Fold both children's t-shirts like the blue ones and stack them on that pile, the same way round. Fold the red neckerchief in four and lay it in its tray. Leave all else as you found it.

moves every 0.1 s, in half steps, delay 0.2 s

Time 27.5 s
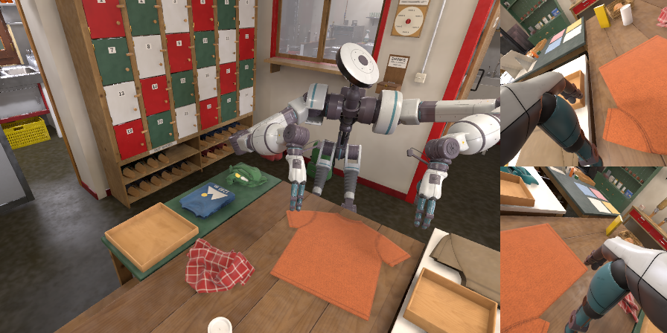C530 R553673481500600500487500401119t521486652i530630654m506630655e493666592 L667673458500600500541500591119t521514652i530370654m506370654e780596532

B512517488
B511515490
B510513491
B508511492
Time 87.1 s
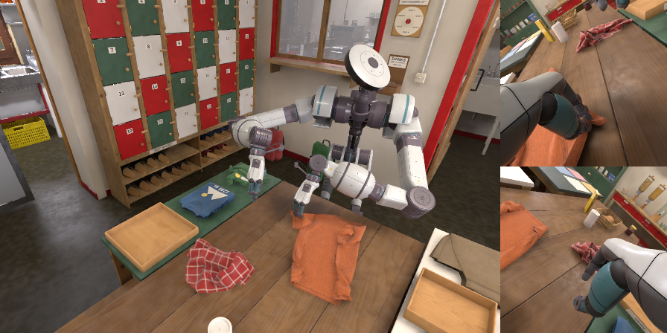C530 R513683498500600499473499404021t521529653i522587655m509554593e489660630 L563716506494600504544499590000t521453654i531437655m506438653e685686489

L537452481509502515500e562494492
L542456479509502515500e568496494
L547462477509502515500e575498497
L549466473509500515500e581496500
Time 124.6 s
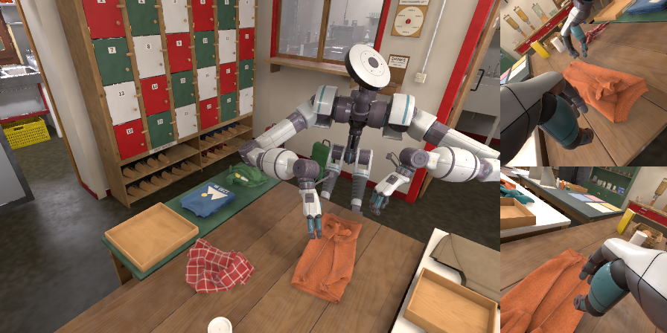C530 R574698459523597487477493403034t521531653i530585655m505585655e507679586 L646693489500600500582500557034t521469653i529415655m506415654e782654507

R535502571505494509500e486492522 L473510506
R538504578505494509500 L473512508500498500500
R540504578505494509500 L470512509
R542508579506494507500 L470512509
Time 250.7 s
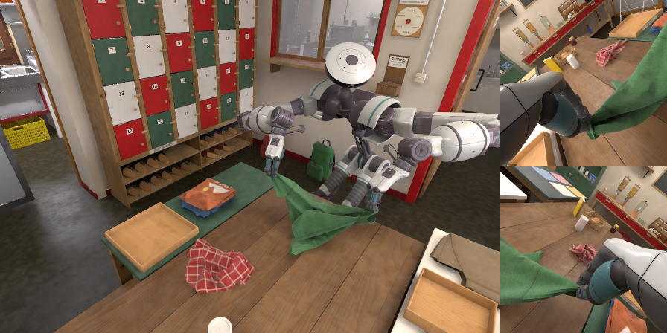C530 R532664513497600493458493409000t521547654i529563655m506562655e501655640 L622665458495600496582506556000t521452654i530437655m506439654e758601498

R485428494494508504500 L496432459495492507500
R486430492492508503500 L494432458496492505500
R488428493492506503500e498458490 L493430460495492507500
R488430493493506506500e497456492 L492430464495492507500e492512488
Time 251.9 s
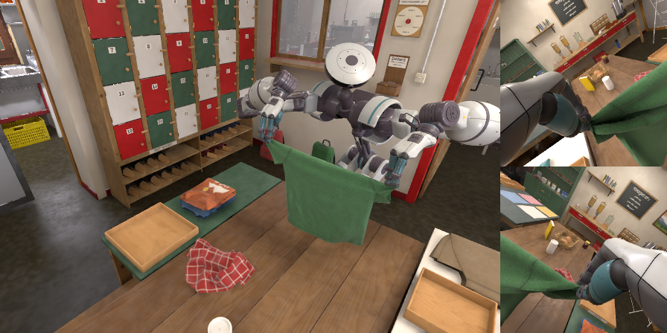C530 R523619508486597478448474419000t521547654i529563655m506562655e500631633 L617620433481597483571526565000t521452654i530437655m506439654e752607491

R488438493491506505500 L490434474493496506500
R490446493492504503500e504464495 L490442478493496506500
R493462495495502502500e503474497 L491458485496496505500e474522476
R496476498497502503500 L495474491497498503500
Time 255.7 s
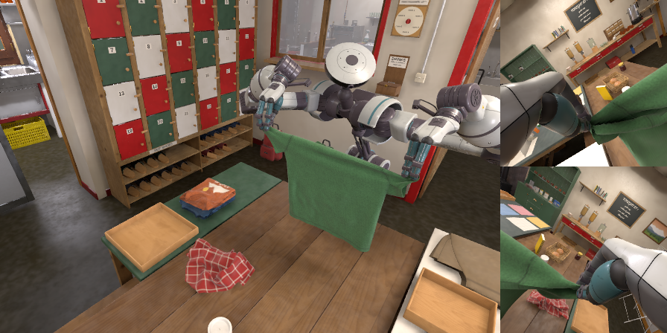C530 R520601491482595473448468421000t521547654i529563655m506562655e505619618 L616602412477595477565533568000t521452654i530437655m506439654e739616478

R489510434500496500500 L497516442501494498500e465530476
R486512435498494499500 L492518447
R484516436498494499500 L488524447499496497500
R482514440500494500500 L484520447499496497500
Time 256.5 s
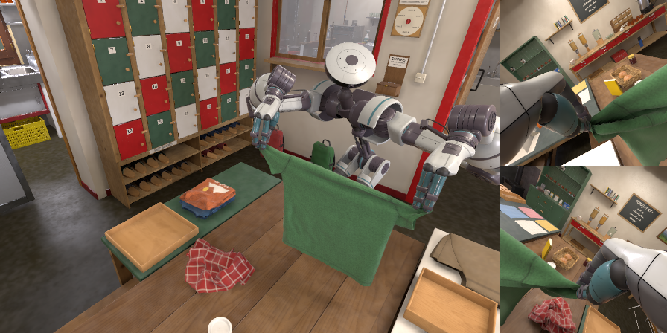C530 R515607464485595474454470417000t521547654i529563655m506562655e516618600 L613610388480595478563530572000t521452654i530437655m506439654e722628468

R464530441500500500500e523468471 L464540452501498498500
R462534442501500498500e525458472 L475540467501500498500e469520491
R463540445501500498500e530462471 L485544480502500496500e488510497
R466536453500500500500e527460477 L501540498
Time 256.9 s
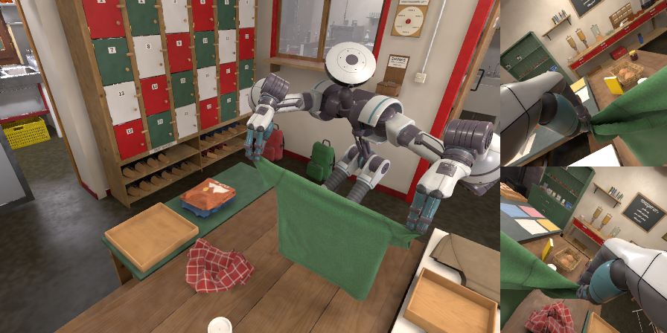C530 R509612451486596475455471415000t520547654i529563655m506562655e521614593 L605618377482596480563527573000t521452654i530437655m506439654e709635463

R475544467501500498500e521474483 L510552517
R485544485500500500500e504486500 L520550528501498498500
R498548504500500500500 L524550536e571464526
R509552524 L525548539503500499500
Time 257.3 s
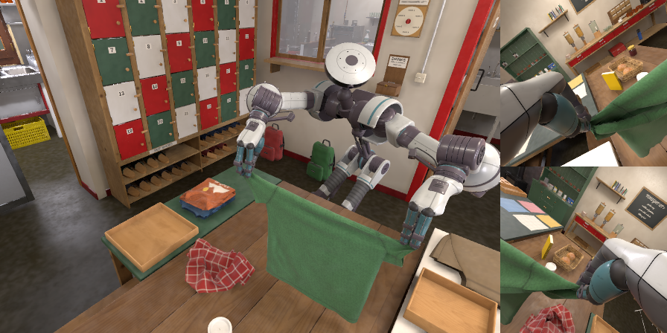C530 R502621441488597477455474415000t520547654i529563655m506562655e527607587 L604628376484597481563525573000t521452654i530437655m506439654e712636464

R520554535501500498500 L525544539
R524556541503500497500 L526544542503502499500
R525552539 L528542540503500499500
R526548540503500497500 L528542540505500498500
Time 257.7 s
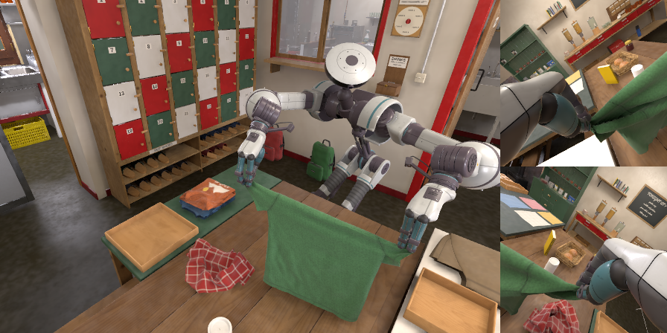C530 R504632445488597478455475415000t520547654i529563655m506562655e522610593 L609638383485597481563524574000t521452654i530437655m506439654e726627470

R528546542 L528540542
R528544542505500498500 L526540542
R527544544e477512534 L528540542503500499500
R528544542503500497500e478510536 L528542540505500498500
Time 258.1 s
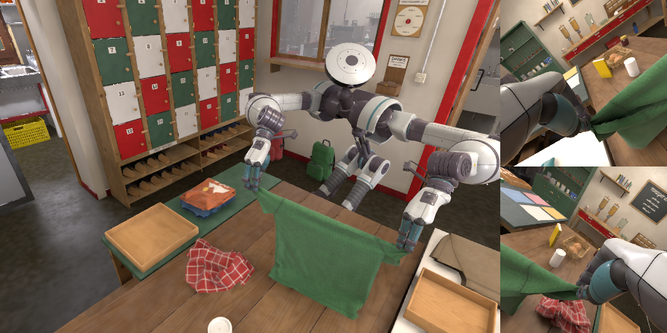C530 R510642453489597479454477414000t520547654i529563655m506562655e515616601 L614647392486598483564522574000t521452654i530437655m506439654e737615477

R527542544503500497500 L528540540
R528544542505500498500 L526540540503500497500
R528546542505500498500 L526540542503500497500
R528542542505500498500 L526540540503500497500
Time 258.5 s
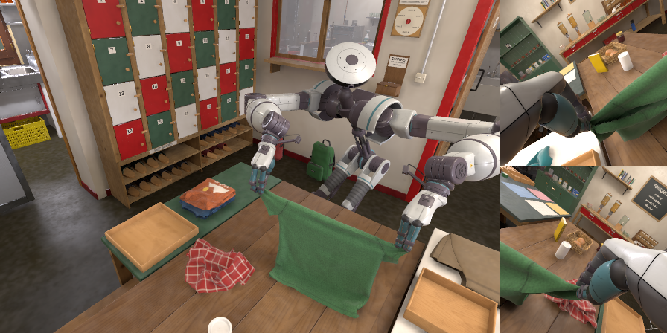C530 R515651462490598481454479414000t520547654i529563655m506562655e510619609 L620656400487598485564520574000t521452654i530437655m506439654e744605484

R529542543 L526540540503500497500
R529542545503500497500e485516530 L526540542503500497500
R529544543504500495500e486514527 L526538542503500497500
R527542544505500498500 L528538540503500497500
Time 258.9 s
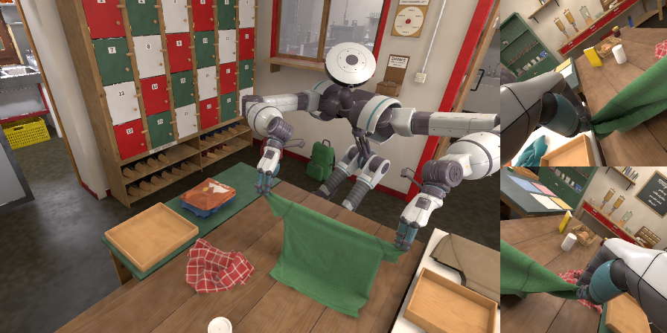C530 R521661472491598484454481413000t520547654i529563655m506562655e507624615 L626665409489598486564518575000t521452654i530437655m506439654e749598490

R528542542505498498500 L526540540503500497500
R528540542 L526540540503500497500
R529542543503500497500 L526540540503500497500
R529544545505500498500e492516523 L526540540503500497500
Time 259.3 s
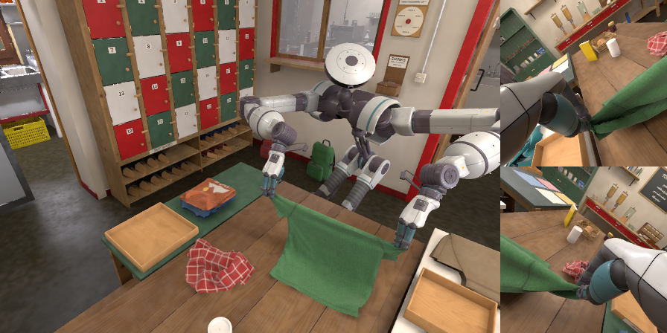C530 R527670481492599486454484413000t520547654i529563655m506562655e504628621 L631673418490599488564515575000t521452654i530437655m506439654e752594495

R528544542505500498500e492512523 L526540542503500497500e514494517
R528544542505500498500 L526540540503500497500e514496517
R528544542 L526542540e513496516
R528542542503500497500 L526540542503500497500e513494516
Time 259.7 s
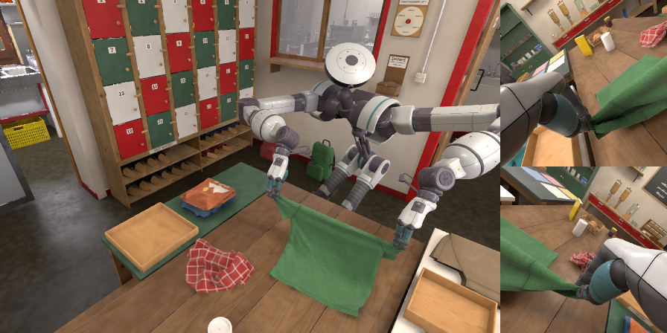C530 R534679490494599488454487412000t520547654i529563655m506562655e502632627 L637682427492599490565513575000t521452654i530437655m506439654e755591499

R529542543505500498500 L526540542503500497500e513500514
R527542544505500498500 L526540540503500497500e513500514
R529542543 L526540540503500497500e512500514
R529546543503500497500 L526540540503500497500e512502514
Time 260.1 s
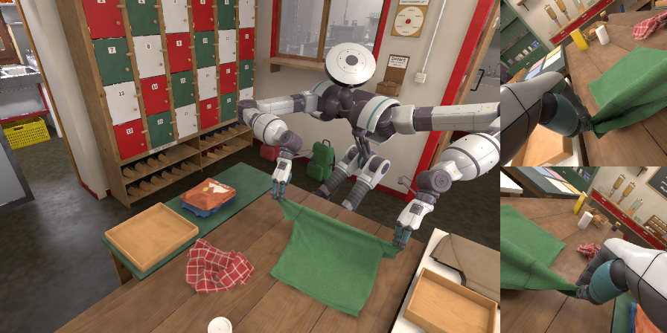C530 R539688500495599491453490412000t520547654i529563655m506562655e500636631 L642690435494599492565510575000t521452654i530437655m506439654e758591503

R528544542505500498500 L526540542503500497500e512504514
R528542542505500498500 L526540540503500497500e512502514
R529542543505500498500 L526540540506500496500e509502510
R529542543506500496500 L526538540507500494500e509502508
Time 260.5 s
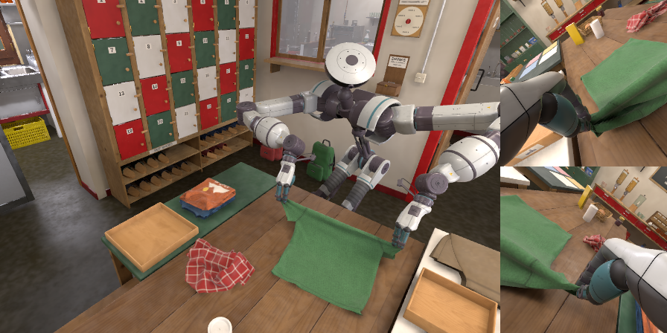C530 R546698509496600493453492412000t520547654i529563655m506562655e500641636 L648699444495600494565508575000t521452654i530437655m506439654e761592506

R527542544508500497500 L526538542
R527542544508500497500 L526540542504500495500
R529542543506500496500 L526540540506500496500
R525538537 L524536534
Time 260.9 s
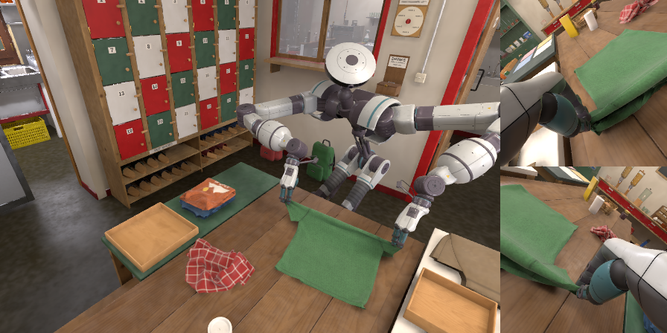C530 R552706518498600497453497412000t520547654i529564655m506562655e499646640 L654707453498600497565503576000t521452654i530437655m506439654e764593508

R521532533503500499500 L520530530501500498500
R516524524503500499500 L514522523501500498500
R511516516e501506503 L509514515
R504508506e500500500
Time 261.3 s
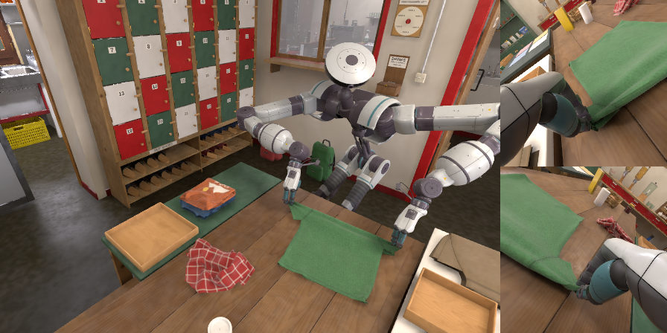C530 R557714526500600500453500412000t520547654i529564655m506562655e500652643 L659715460499600500565501576000t521451654i530437655m506439654e766595510

Re498496499
hold
hold
hold
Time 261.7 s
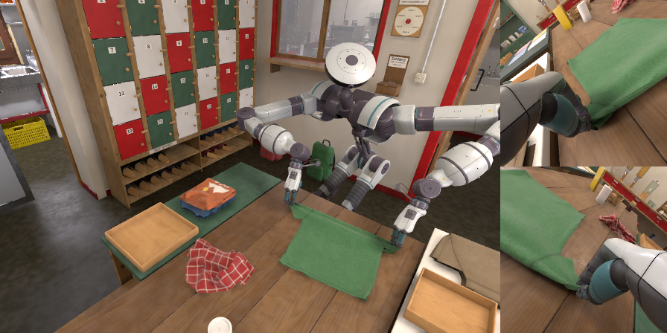C530 R558717529500600500453500412000t520547654i529564655m506562655e500653644 L660717462500600500565500576000t521451654i530437655m506439654e766596511

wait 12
R500494500499500502500 L500494500
R500486500497500501500 L500486500497500501500
R501472498495500502500 L500474500497500503500
R501460498494500504500 L499462502494500504500
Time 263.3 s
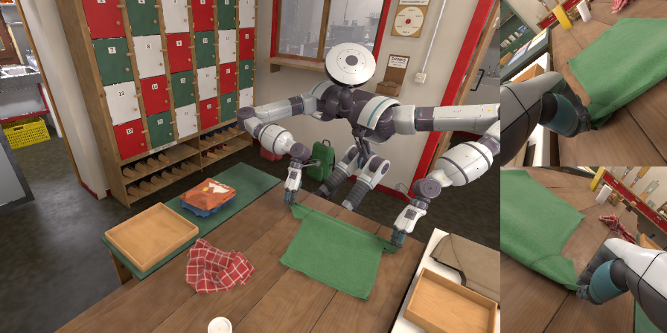C530 R558717528500600500453500412000t520547654i529564655m506562655e499652644 L660717462500600500565500576000t521451654i530437655m506439654e766595511

R502450494491500505500e496476498 L497450501493500506500
R501446492491500505500e497474497 L496444500492500508500
R500444489491500507500e495472496 L493444497492502508500
R503446488491500507500e496476494 L490446498491502507500
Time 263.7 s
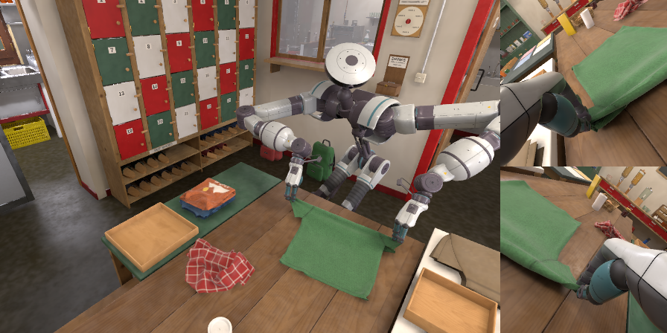C530 R558710528498600497453496412000t520547654i529564655m506562655e499649644 L659710462498600497565504576000t521452654i530437655m506439654e769592516

R502446486489500506500e499478493 L486446496490500509500
R502444481489500506500e500480489 L483446495490498509500
R502446479489500506500e498476488 L481446494492500509500
R505450478489500506500 L477448492492500509500
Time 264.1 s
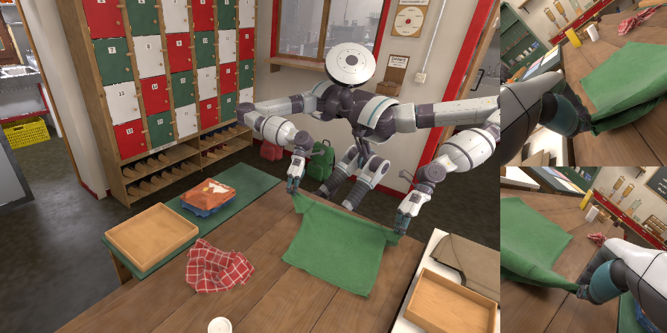C530 R559697525493599488454486413000t520547654i529563655m506562655e498644643 L657697461491599489565514574000t521452654i530437655m506439654e772590523

R503454477491500505500 L477454492492500508500
R502460479491500505500 L479460493493500506500
R501472483 L485472496494500504500
R502484490495500502500 L490484498496500505500
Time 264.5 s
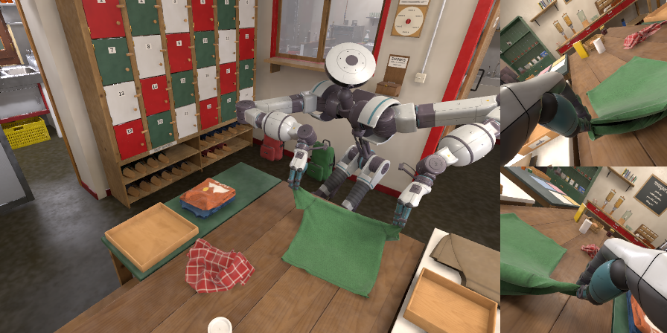C530 R559686520489597480454478414000t520547654i529563655m506562655e498640640 L652686460486598483564522574000t521452654i530437655m506439654e773590527

R500492496 L494492499
L498498499
hold
hold
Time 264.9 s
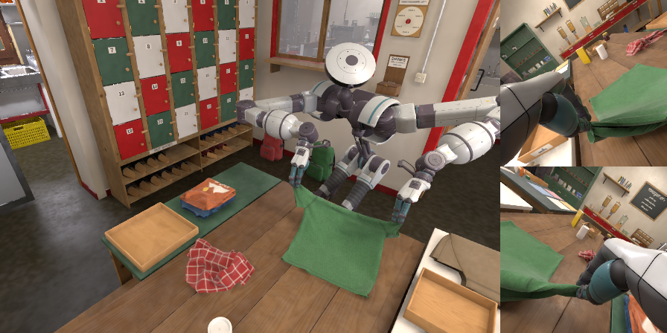C530 R559682517488597477455474415000t520547654i529563655m506562655e499639638 L650682459483597481563526573000t521452654i530437655m506439654e774591528

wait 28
R501500498
R496500494 L496500494498500499500
R489500484e499494497 L491500485
R480504472497500501500e500494496 L482502471497500501500
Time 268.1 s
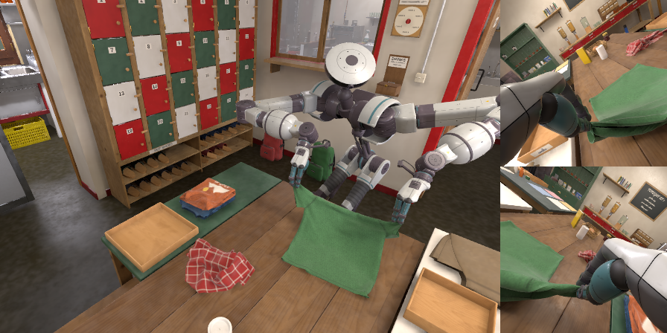C530 R559682517488596477455474415000t520547654i529563655m506562655e499639638 L649682459483597480563526573000t521452654i530437655m506439654e774591527

R473508462e501502494 L476506459497500503500
R468514458497500503500e504514491 L475512452497500503500
R469516461495500502500e502514494 L476516455497500503500
R471524470492500503500 L484522462494500504500
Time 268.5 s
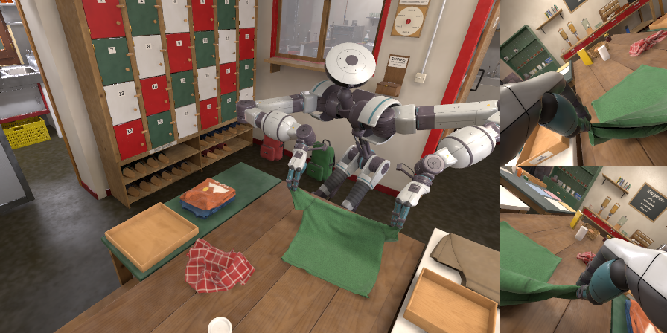C530 R555683511487596476455473415000t520547654i529563655m506562655e499638637 L646683452482596479563528572000t521452654i530437655m506439654e772594522

R477530482491500505500 L490528472493500506500
R484538491491500505500 L495536481492500508500
R489540495491500505500 L499540487491500507500
R494536498492500503500 L501534492493500506500
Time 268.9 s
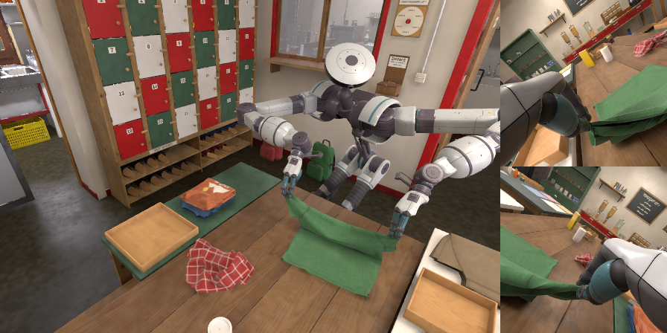C530 R549688505484595471456467416000t520547654i529563655m506562655e500643636 L642688444479595475562532571000t521452654i530437655m506439654e771602515

R496524498e501516507 L502522496
R498512499497500501500 L500512500
hold
hold
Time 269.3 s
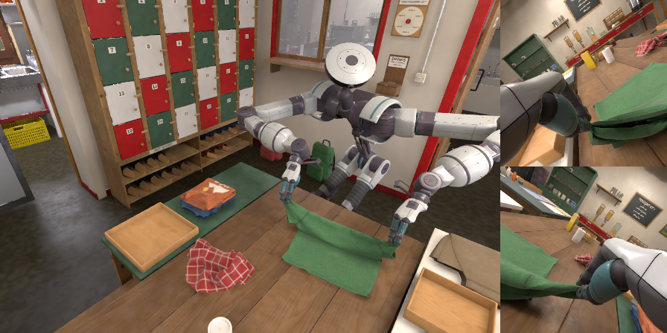C530 R548694504483593467456463418000t520547654i529563655m506562655e500649638 L642694443476593472561537570000t521452654i530437655m506439654e772611514

hold
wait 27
R498502499 L501502498
R496506498503500499500 L502508496501498498500
R494514498506500496500 L501516494504498495500
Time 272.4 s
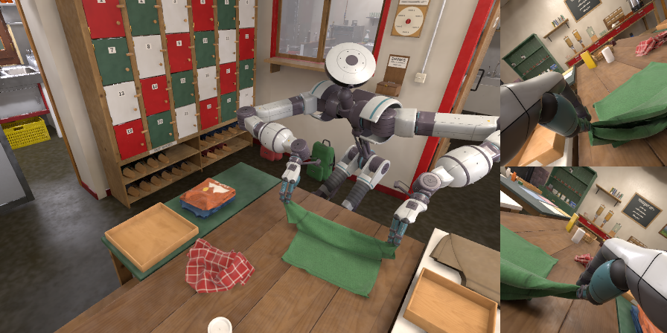C530 R548694504482593467457463418000t520547654i529563655m506562655e500649638 L642694443476593472561537570000t521452654i530437655m506439654e772612514

R493522497509500495500 L499522493507500494500
R493528497509500495500 L499526493509500493500
R494530498511500494500 L501530494510500491500
R494532499511500494500e501496494 L502532494510500491500e482494477
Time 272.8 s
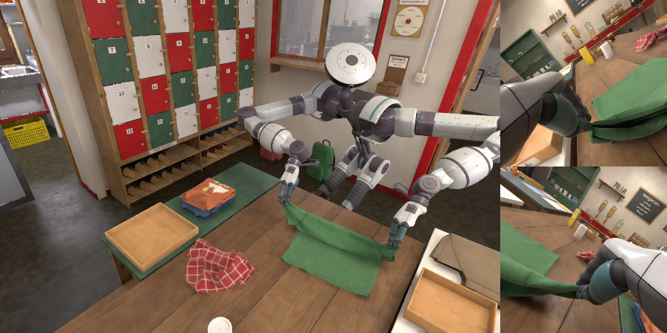C530 R547698504485595471456468416000t520547654i529563655m506562655e500649638 L642698442479595475562533571000t521452654i530437655m506439654e770611511

R497532503511500494500 L502532496510500491500
R498532504511500494500 L504532500510500491500
R499530506511500494500 L506532502508500491500
R501528509511500494500 L507528503508500492500
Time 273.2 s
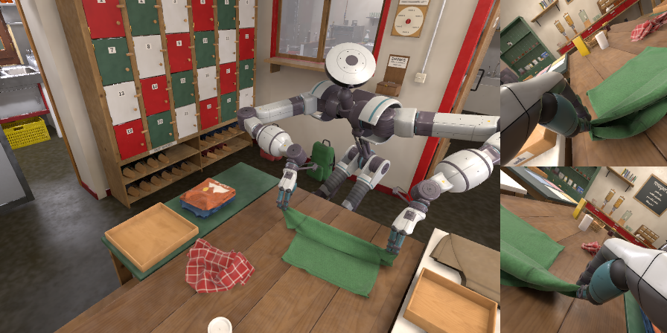C530 R546705504489597479454476414000t520547654i529563655m506562655e501650636 L643705441485597482564523574000t521452654i530437655m506439654e766609506

R501524509509500495500 L507524505507500494500
R502516505506500496500 L507516505506500496500
R500510504 L505510504504500495500
R501504503e498490499 L502504501
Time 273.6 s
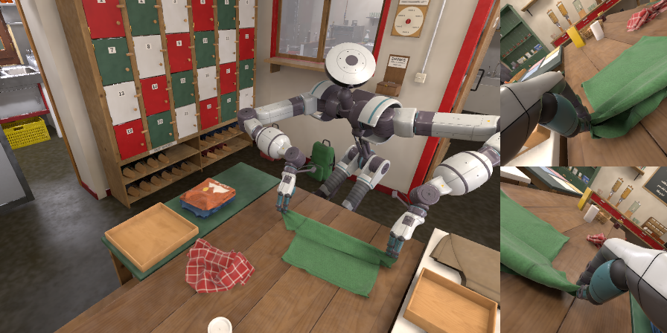C530 R546711506493599486454484413000t520547654i529563655m506562655e501651636 L645711442490599488565516575000t521452654i530437655m506439654e763607503

Re498490499
hold
hold
hold
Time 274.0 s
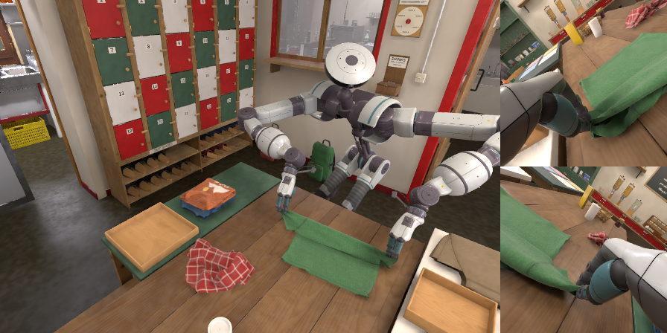C530 R546712506493599487454485413000t520547654i529564655m506562655e501650636 L645712442491599489565514575000t521452654i530437655m506439654e762606502

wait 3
R497498497503500499500 L498500495
R493498491 L495498491
R486496481503500499500 L490496483503500499500
R481496474503500497500 L485496474505500498500
R477496468506500496500 L479496467506500496500
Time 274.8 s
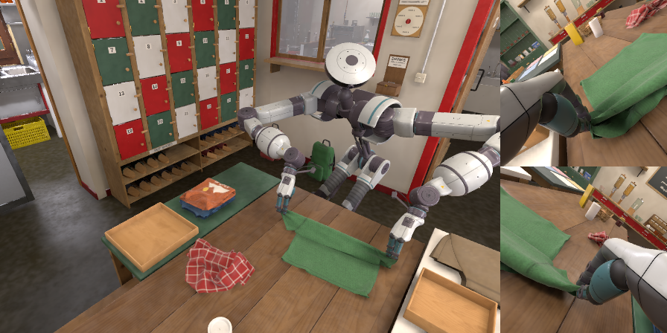C530 R545711505494599488454487412000t521547654i529564655m506562655e501650635 L644711441491599489565514575000t521452654i530437655m506439654e762606501

R474498465506500496500 L477498462504500495500
R475498463505500498500 L475498461504500495500
R475500463505500498500e507486473 L478500460503498497500
R475502463505500498500 L477502462503498497500
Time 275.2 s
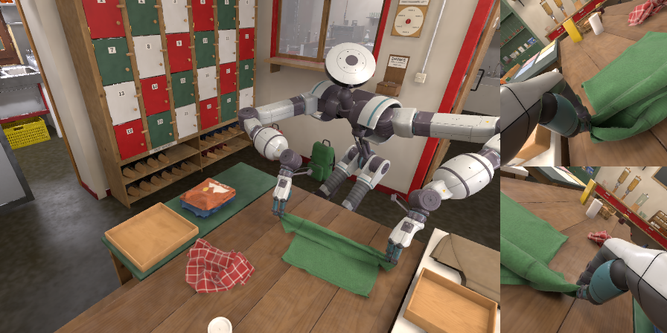C530 R540711498496600492453492412000t521547654i529564655m506562655e502648630 L640711434494600493565509575000t521452654i530437655m506439654e757606495

R474504465505500498500 L479504463504500495500
R474508465506500496500 L477508462504500495500
R474510465 L477510462504500495500
R477512468503500497500 L480512465503500497500
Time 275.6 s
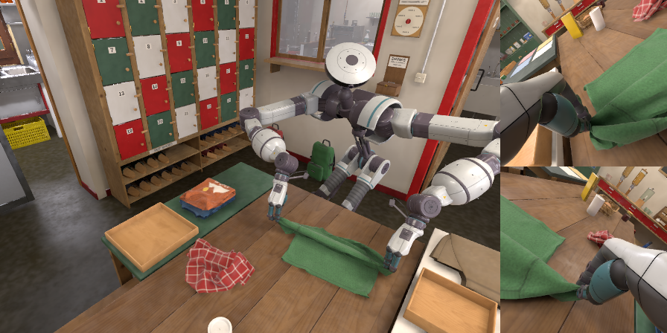C530 R535711491498600497453496412000t521547654i529564655m506562655e504646624 L636711426497600497565505576000t521452654i530437655m506439654e751609489

R483514473503500497500e509500478 L481512472503500497500
R488510482503500499500e507494479 L489508480
R491506490 L494504489
R495500496 L498502495
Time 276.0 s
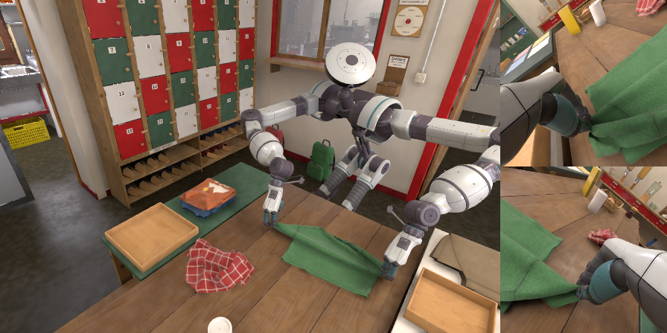C530 R531714485501600500453501412000t521547654i529564655m506562655e506647619 L631714420499600500565501576000t521451654i530437655m506439654e746613484

R498498499 L498500499
hold
hold
Rt503522492 Lm500505497
Rt502514495i500493497m500500498 Lt502487495i500507497m500498499
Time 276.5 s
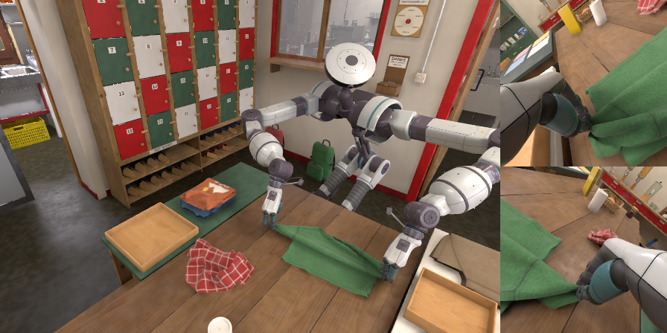C530 R530714484500600500453500412000t521547654i529564655m506562655e507646617 L631714418499600499565501576000t521451654i530437655m506439654e744615483

Rt501496498i501510501m499514500 Lt501505498i500488501m499486500
Rt501482499i501522499m500524501 Lt500519499i500478500m500480500
Rt501479500i500522500m500519500 Lt501521500i499476499m500476501
Ri500518499m500514500 Li500482499
Rt500493500i500507499 Lt500507500i500493499
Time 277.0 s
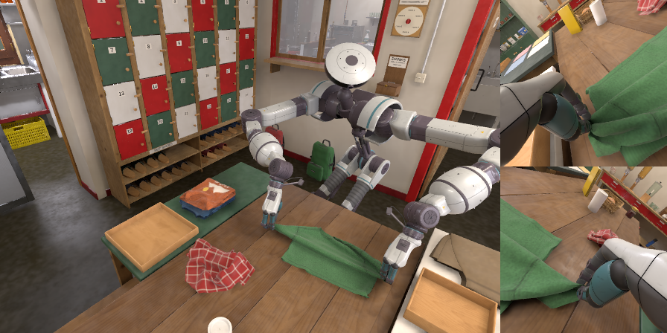C530 R530714484500600500453500412009t521544653i530572655m506574655e507646617 L631714418499600499565501576007t522456653i530429656m506428654e744615483

hold
hold
hold
Ri500500501
